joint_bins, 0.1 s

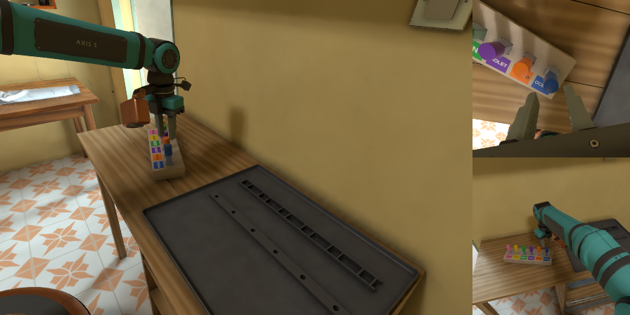R joints -6 0 104 0 76 167, 646 64 916, 0 0 -100, 34 -94 0, 34. Camera 289 -605 1278, 60 61 -51, 73 -68 5

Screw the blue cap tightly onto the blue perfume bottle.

128 128 124 128 132 128 78
